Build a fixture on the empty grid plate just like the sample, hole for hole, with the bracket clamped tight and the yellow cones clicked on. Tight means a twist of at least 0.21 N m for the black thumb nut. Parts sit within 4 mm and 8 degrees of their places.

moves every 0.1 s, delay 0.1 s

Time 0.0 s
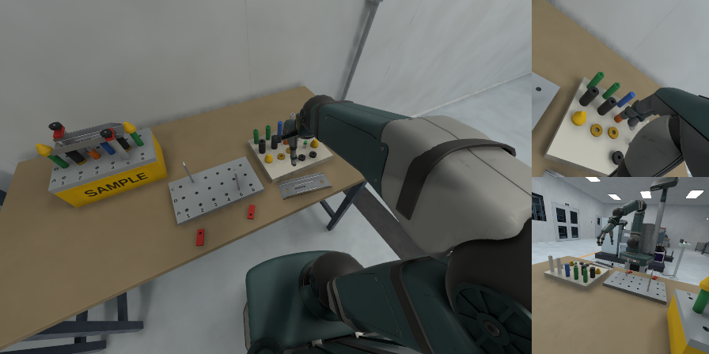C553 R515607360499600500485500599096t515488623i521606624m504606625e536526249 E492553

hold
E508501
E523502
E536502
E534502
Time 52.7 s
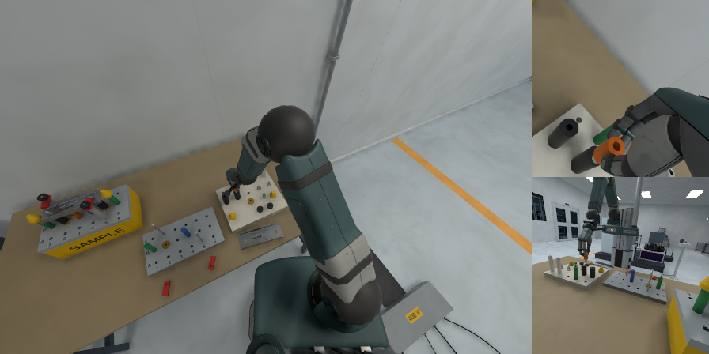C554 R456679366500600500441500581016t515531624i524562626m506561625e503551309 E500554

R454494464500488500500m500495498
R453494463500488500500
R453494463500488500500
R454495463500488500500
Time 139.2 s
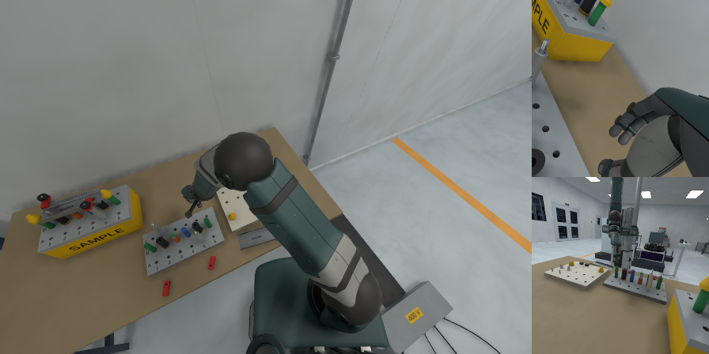C554 R425681351498600502424497565029t515525624i524569625m507569625e489556303 E500554

R551507529499511499500
R552508529500511499500
R551508529500511499500
R551509529500512500500
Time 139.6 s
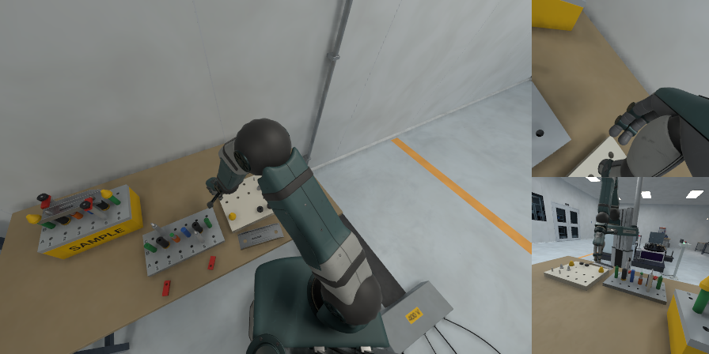C554 R446684363499600501435498576029t515525624i524569625m507569625e497556310 E500554

R552509529500512500500
R552509528500512499500
R552509528500512499500
R552509529500512499500
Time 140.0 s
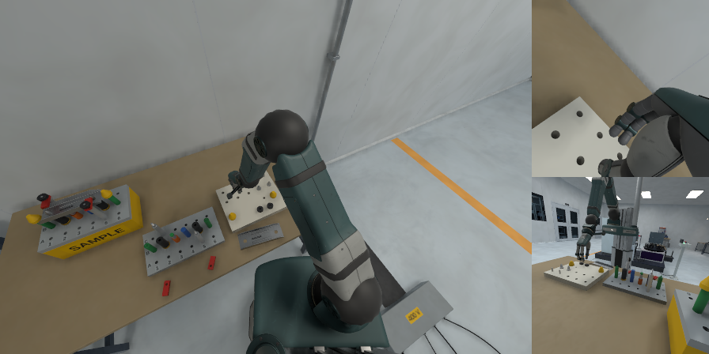C554 R467688374499600501450499586029t515525624i524569625m507569625e506557318 E500554

R552510529500512499500
R551510528500512499500
R549510527500511500500
R545510524500510500500
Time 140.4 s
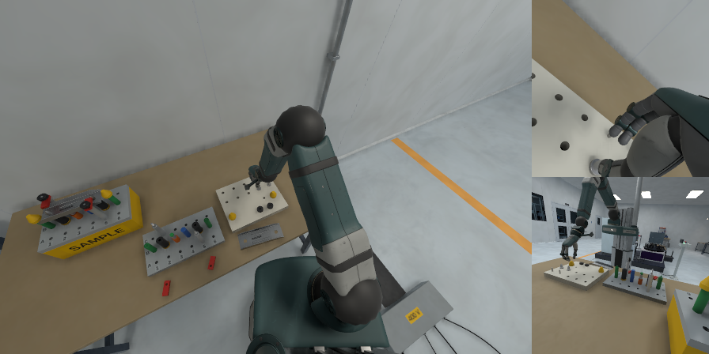C554 R488692386500600500466500594029t515525624i524569625m507569625e516561325 E500554

R534511518500507499500
R522512511500504499500
R512510506500502500500
R506506503
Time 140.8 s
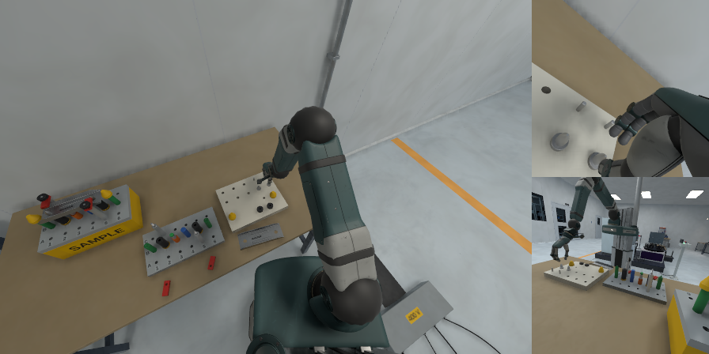C554 R500697392500600500474501597029t515525624i524569625m507569625e520565330 E500554

hold
hold
R500500500500500500500
hold
R500502500t500499500
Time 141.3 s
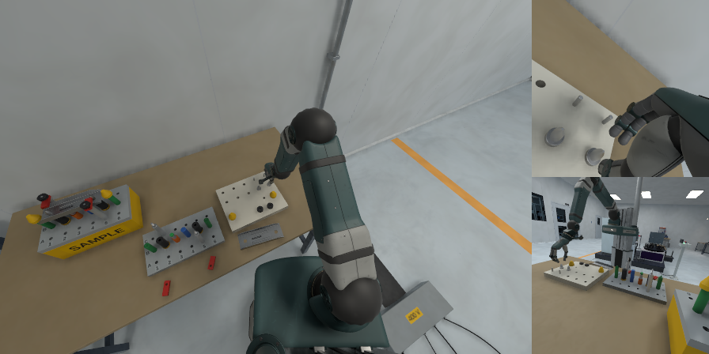C554 R500698393500600500475500597029t515525624i524569625m507569625e521566330 E500554

R499508500t500503500i500498500m500498500
R498516501t500499500i500501500m500501500
R499521501t500504500i500498500m500498500
R500519501t500499500i500501500m500500501
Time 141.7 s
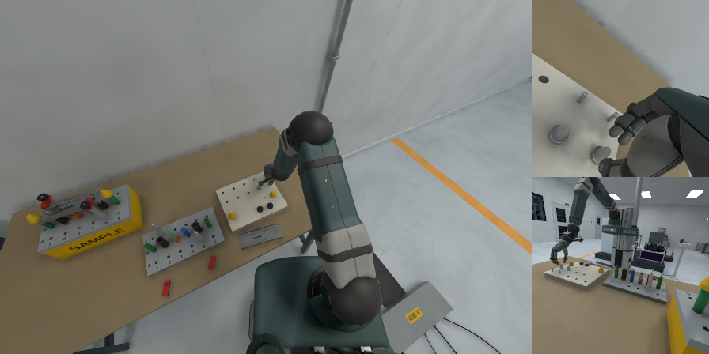C554 R500704393500600499475501597028t515526624i524568625m507569625e520570333 E500554

R500511500
R500504500i500501500m500501500
hold
hold
Rt500504500i500496500m500495500
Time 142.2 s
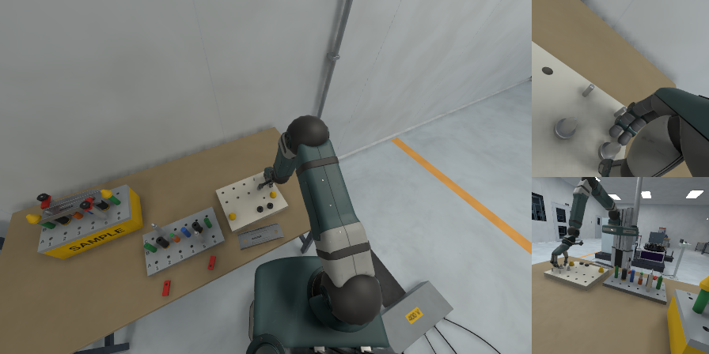C554 R500707393500600500475500597029t515525624i524569625m507569625e519573334 E500554

hold
Ri500496500m500495500
Rt500503500i500496500m500495500
Rt500503500i500496500m500495500
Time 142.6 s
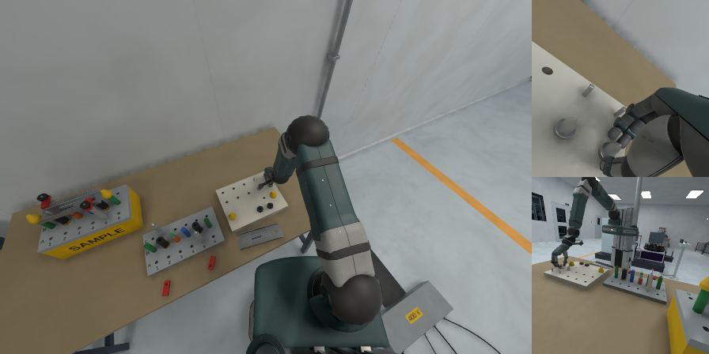C554 R500707393500600500475500597019t515529624i524564625m507562625e519573334 E500554

Ri500495500m500495500
Rt500503500i500495500m500494500
Rt500503501i500495500m500499500
Rt500503500i500495500
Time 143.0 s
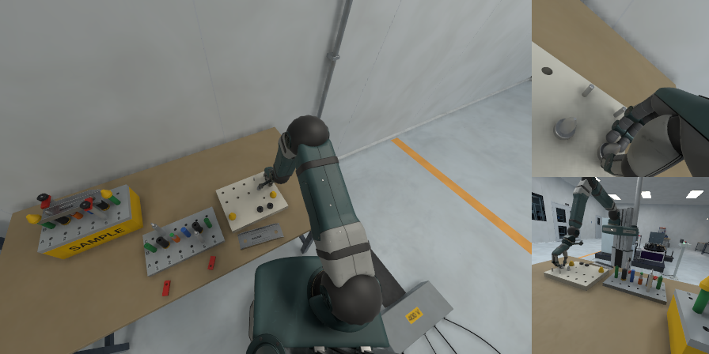C554 R500707393500600500475500597011t515532624i524558625m507558626e519573334 E500554

Rt500499500i500495500
Rt500504499i499499499m500497499
Rt501509497i499497498m499495498
R500499500t501509498
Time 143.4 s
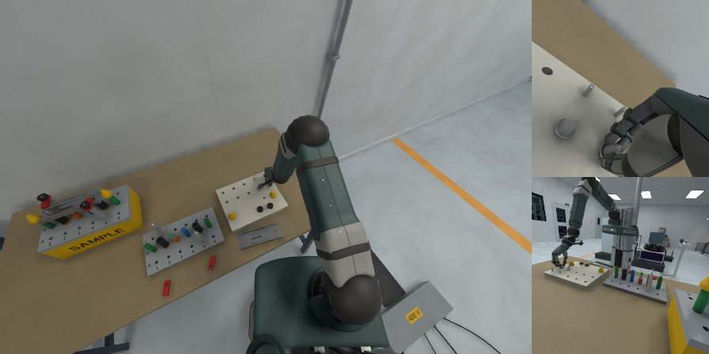C554 R500707393500600500475500597008t515533624i524556625m507556625e519573334 E500554

R500492500t501506498i499497499
R499484499t501507499i499496499
R496476497500499500500t501508498i499495499m500496499
R491472493500498500500i499495498
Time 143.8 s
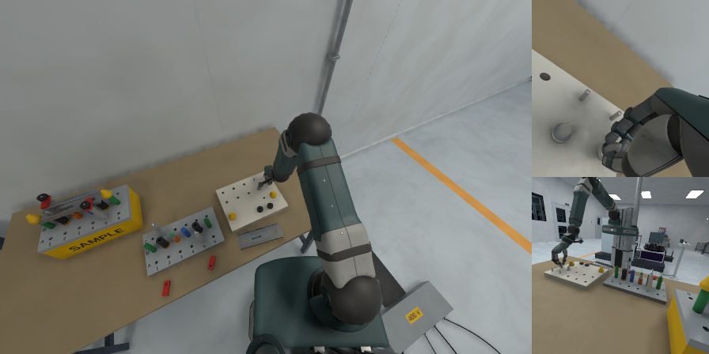C554 R499701393500600500474500597006t515535624i524557626m506556625e520568331 E500554

R481472485500495500500t501508498i498494498
R470475477500492500500m500496498
R463481472500490500500
R459486469500490500500t501510497i499494498m500496498
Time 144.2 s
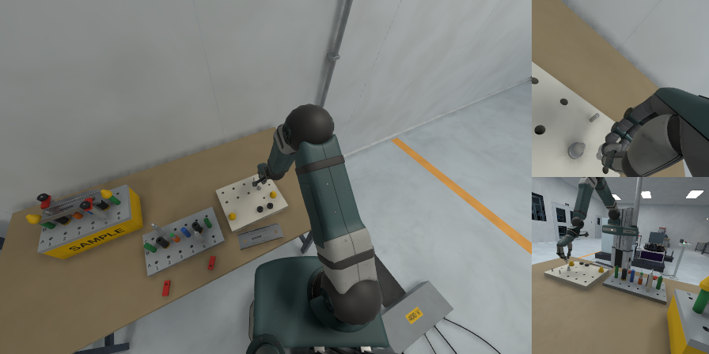C554 R488691384500600501465500594006t515534624i523556625m506555625e515559323 E500554

R457489467499489500500t501512496i499493497m500495498
R456490467499489500500t501513496
R456491467500489500500
R456492467500489500500
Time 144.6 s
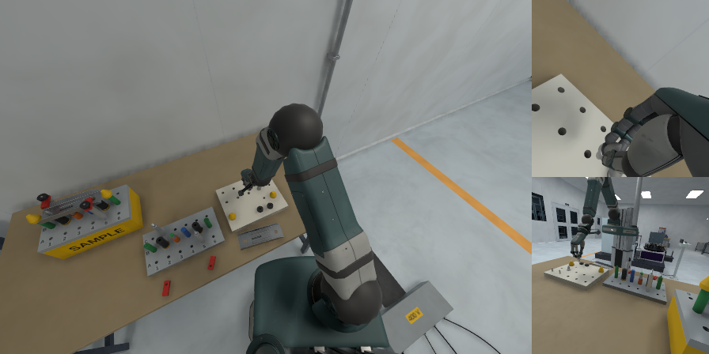C554 R471686371500600500450500587006t515535624i524556625m507555625e507554315 E500554

R455492467500488500500
R455493466500488500500
R455493466499489501500
R456493466499489501500
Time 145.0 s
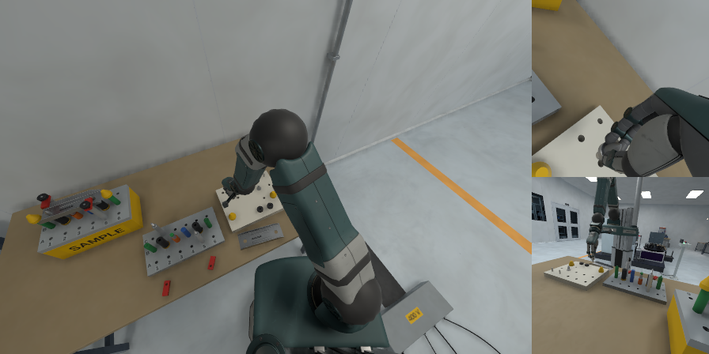C554 R453683357500600500436500577006t515535624i524556625m507555625e499552307 E500554

R456494465500488500500
R456494465500488500500
R455495466500489501500
R456498466499489501500
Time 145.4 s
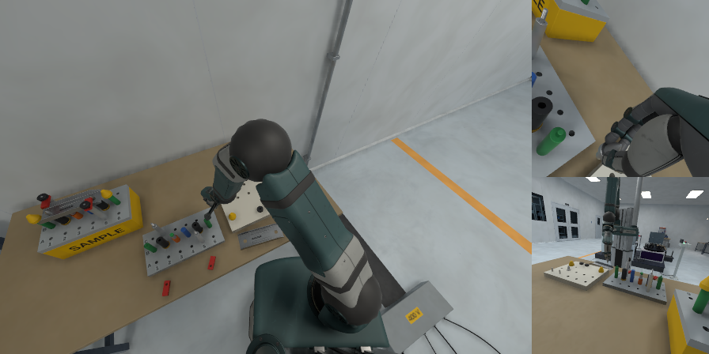C554 R434681343500600500424500564006t515535624i524556625m507555625e492551300 E500554

R459502468499490500500
R464506471500491500500
R474509479500494501500
R485511487500497501500
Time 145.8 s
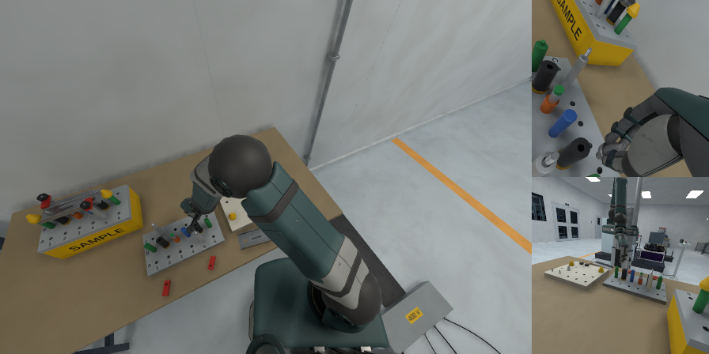C554 R420683332500600500416500554006t515535624i524556625m507555625e484555295 E500554

R493509494
R497506497500499500500t500508498i499495499m500496498
hold
hold
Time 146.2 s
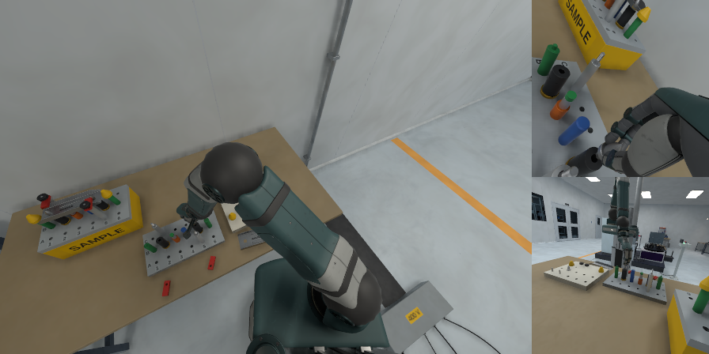C554 R418686331500600500415500553006t515534624i524556626m507555625e482557295 E500554

Ri498495498m499496498
hold
hold
R501501499500500501500
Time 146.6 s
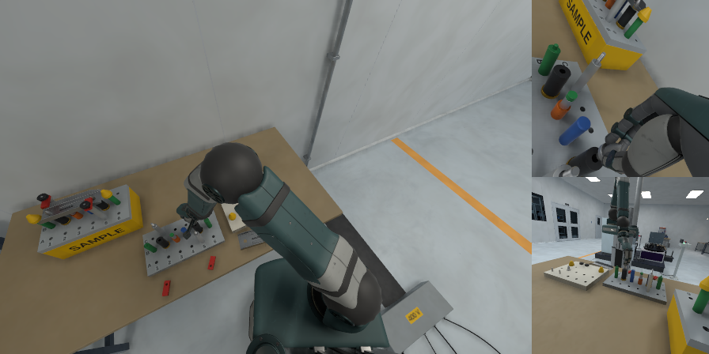C554 R418686331500600500415500553006t515534625i523556625m506555625e482557295 E500554

R501502499
R501502499500500501500
R500502500
R501503500
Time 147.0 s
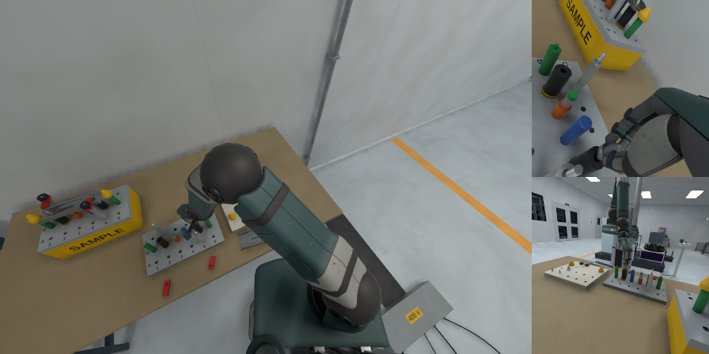C554 R418687330499600500415499553006t515534625i523556625m506555625e482558295 E500554

R501503500
R500504500
R500505500
R500505500
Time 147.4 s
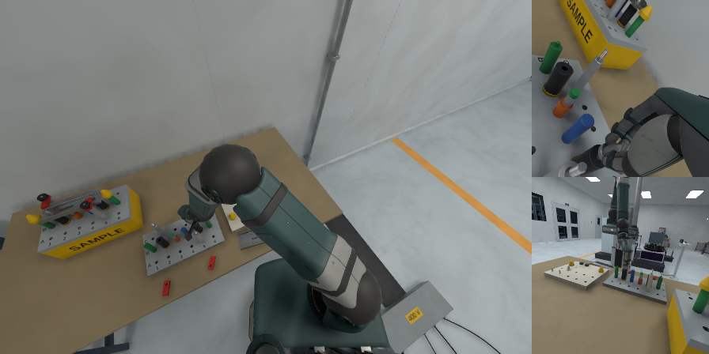C554 R418689330499600500415499553006t515534625i523556625m506555625e481559296 E500554

R500505501
R500506500
R501506500
R501505500
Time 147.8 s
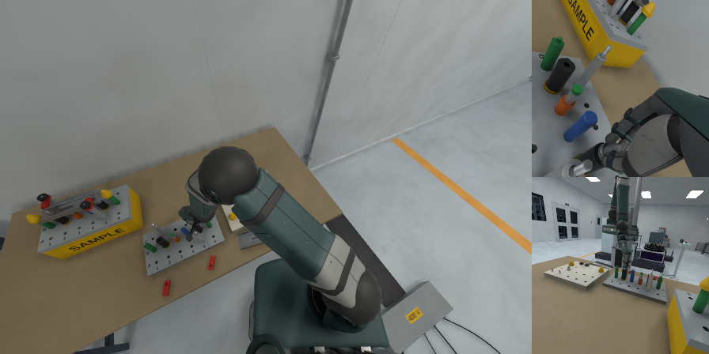C554 R418692330499600500415499553006t515534625i523556625m506555625e480561296 E500554

hold
R500501500
R500501500500500500500
hold
Rt500507498i499496499m500497499
Rt500502500i500499500m500499500
Rt500499500i500501500m500501500
Rt500497500i500503500m500503500
Rt500495500i500505500m500505500
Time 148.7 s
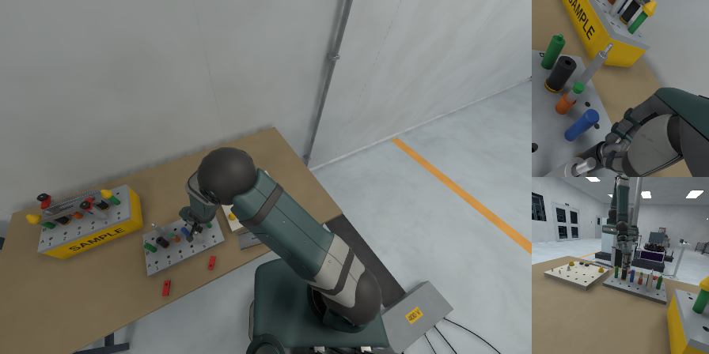C554 R418692330499600500415499553009t515533625i524557626m506556625e479561297 E500554

Rt500489500i500512500m500514500
Rt500493500i500510500m500515500
Rt501497499
Ri500501500m500502501
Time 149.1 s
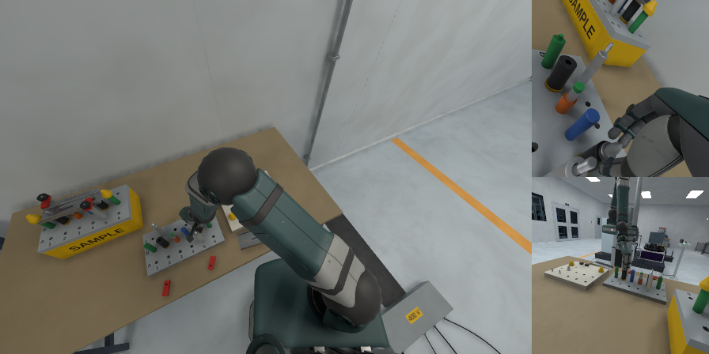C554 R418692330499600500415499553030t514524625i524568626m506569625e479562297 E500554

Rm500498501
R500498500
R501489500
R503480502
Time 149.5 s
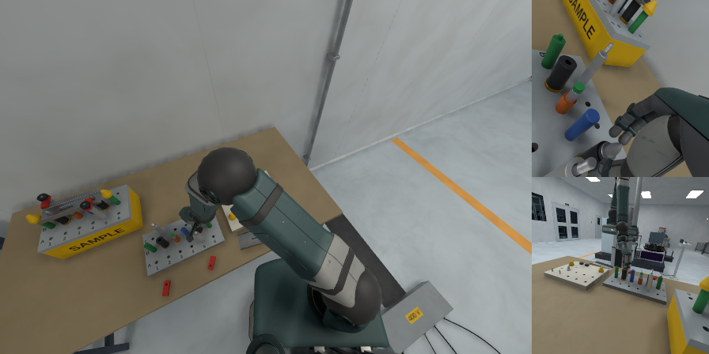C554 R418692330499600500415499553029t515525624i524568626m506569626e480560296 E500554

R509479507500502500500
R517484514500504500500
R528493523500507500500
R536499530500510500500
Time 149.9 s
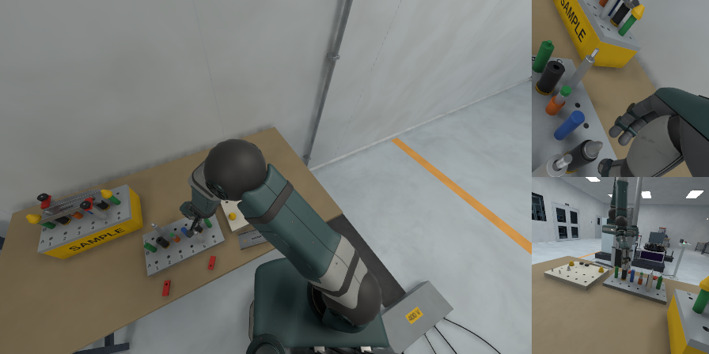C554 R423684335499600501418499557028t515525624i524568626m506569626e486555297 E500554

R542503534500511500500
R543504536500511499500
R544505536500512499500
R544506537500512500500
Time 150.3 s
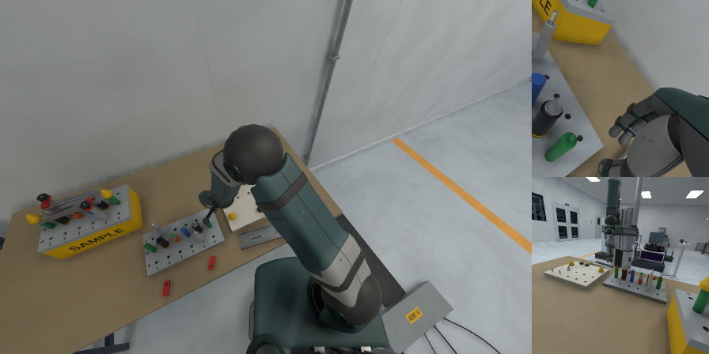C554 R440685348499600500428499569028t515525624i524568626m506569626e493554305 E500554

R545507537500512500500
R545507537500512499500
R545507537500512499500
R545508536500512500500
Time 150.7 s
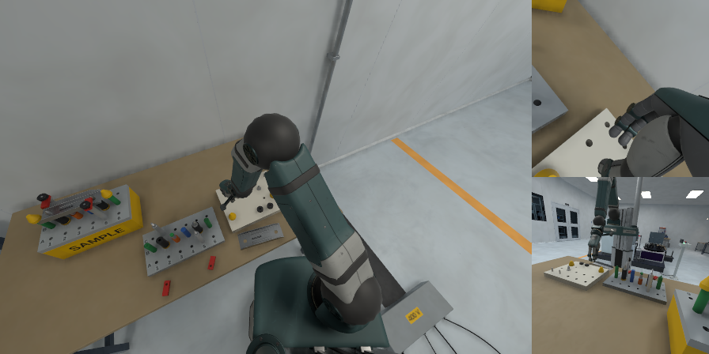C554 R458688363499600500442500581028t515525624i524568626m506569626e501556314 E500554

R545510536500512500500
R544510536500511499500
R542510534500510499500
R538511531501509500500
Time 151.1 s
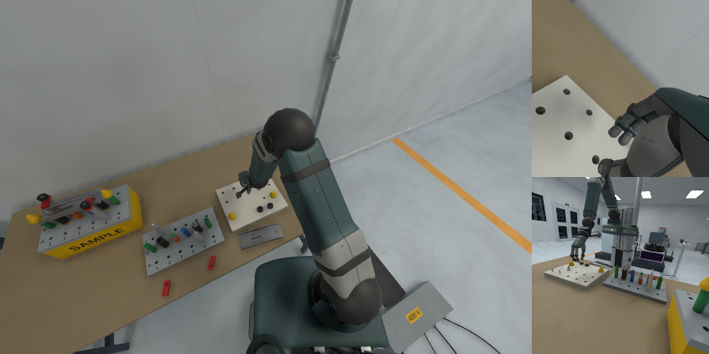C554 R476692378500600500456500590028t515525624i524568626m506569626e509560322 E500554

R529512522501507500500
R518512513500504500500
R510509506500502500500
R504505503
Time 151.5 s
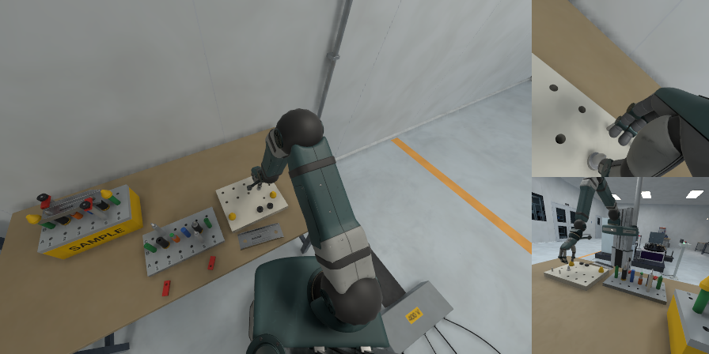C554 R486697386500600500465500593028t515525624i524568626m506569626e513565327 E500554

R502502501
hold
R501500500
hold
R500502500
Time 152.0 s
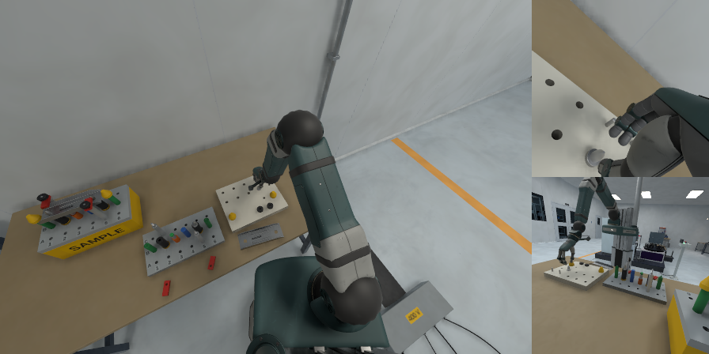C554 R487698386500600500465500594028t515525624i524568626m506569626e513565327 E500554

R499508500
R499516501
R499520501
R500519500
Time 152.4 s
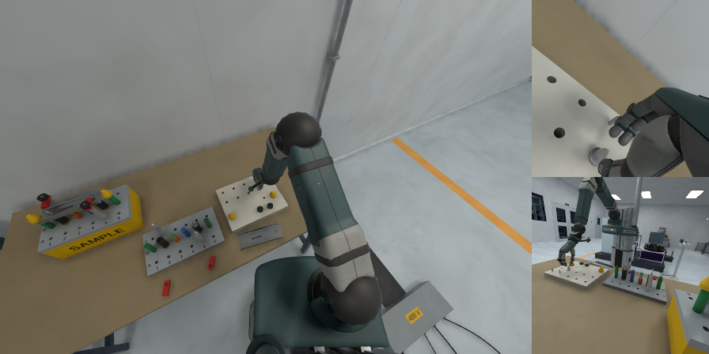C554 R487703387500600500465500594028t515525624i524568626m506569626e512570330 E500554

R500512500
R500504500
hold
hold
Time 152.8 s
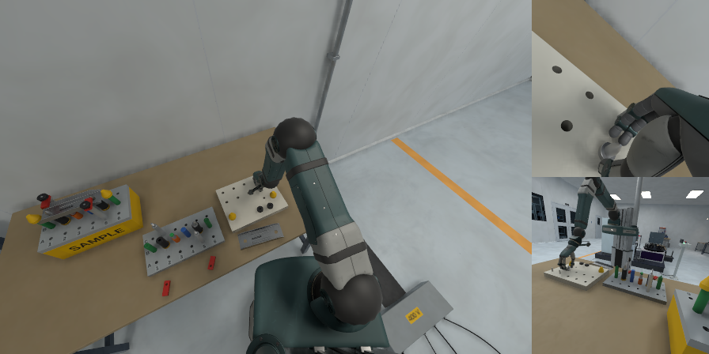C554 R486707387500600500465500594028t515525624i524568626m506569626e512572331 E500554

Rt500503501i500494500m500494500
hold
Rt500504500i500494499m500494499
Rt500505500i500494500m500494500
Rt500505500i500495500m500495500
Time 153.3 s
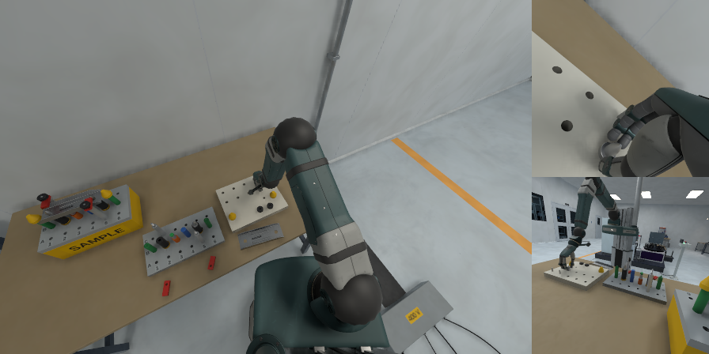C554 R486707387500600500465500594018t516529624i524562625m506562625e512572331 E500554

Rt500504500i500495500m500495500
Rt499505500i500494500m500494500
Rt499505500i500494500m501500500
Rt500503499i500498499m500499499
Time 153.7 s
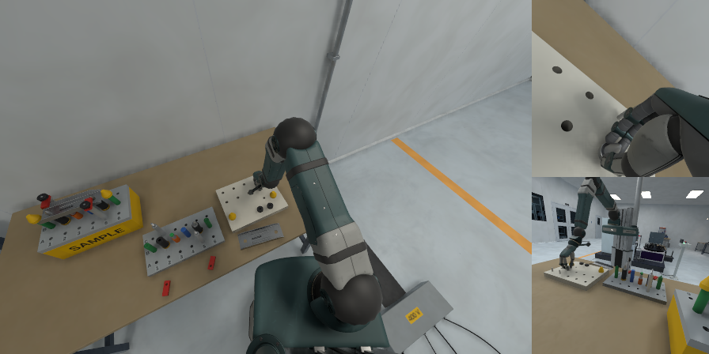C554 R486707387500600500465500594008t515533625i524556626m506556626e512572331 E500554

Rt501508497i499497498m500497498
Rt502509497m500495498
Ri499496498
R500496500t501509497i498494498m500495498
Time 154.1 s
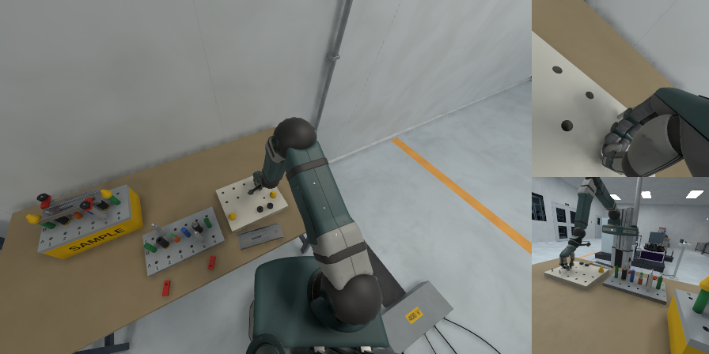C554 R486707387500600500465500594007t515535624i524556626m507556625e512572331 E500554

R500488500
R498480498500499500500t501510497m499495498
R494476495500498500500i499494498
R485477489500496500500t502510497
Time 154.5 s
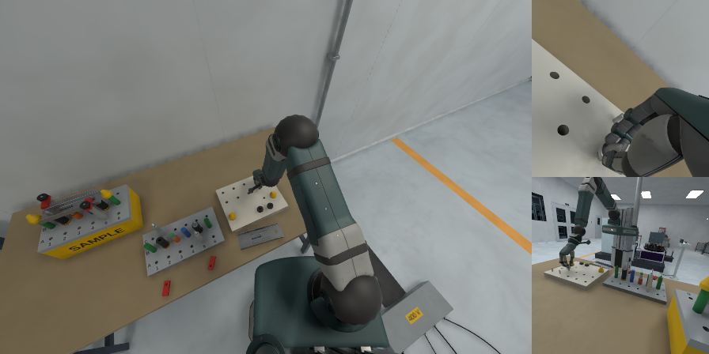C554 R486701386500600500464500593006t515535624i524556626m506556625e512566328 E500554

R472482481500493500500
R463486474500491500500t502511497m500495498
R458487471499490500500i498494498
R456488469499489500500t502512497i498493498
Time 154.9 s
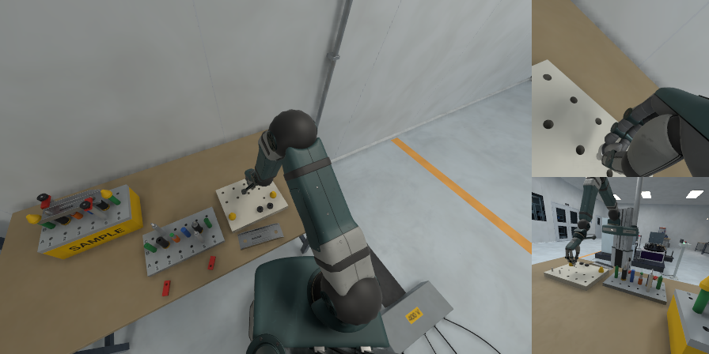C554 R474694378500600500454500589006t516535624i524556626m506555625e506560320 E500554

R455489468500488500500t502513496i498492497m500494497
R455490467500488500500
R455489468500489500500
R455489468499489501500
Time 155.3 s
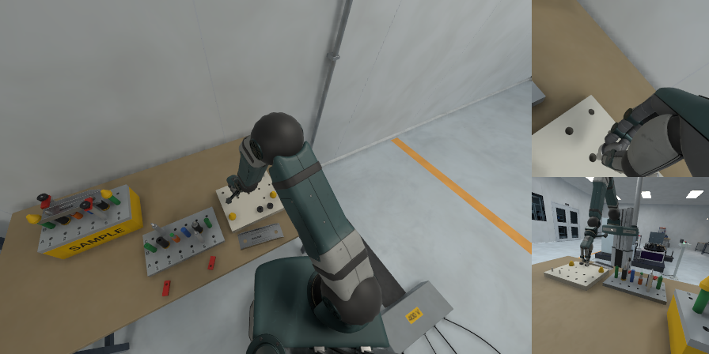C554 R456689365501600500440500580006t516535624i524556626m507555625e498557312 E500554

R454490468500489501500
R454490467500489500500
R455491467499489500500
R455491467499489500500
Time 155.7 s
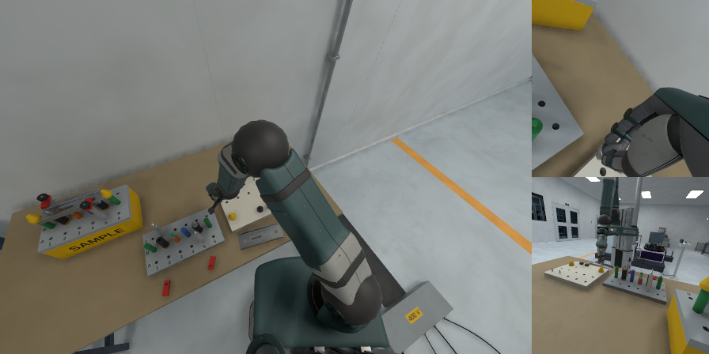C554 R437685352500600500427500569006t516535624i524556626m507555625e491555304 E500554

R455491467500489501500
R455492467500490501500
R455493467500490500500
R454493467500490500500
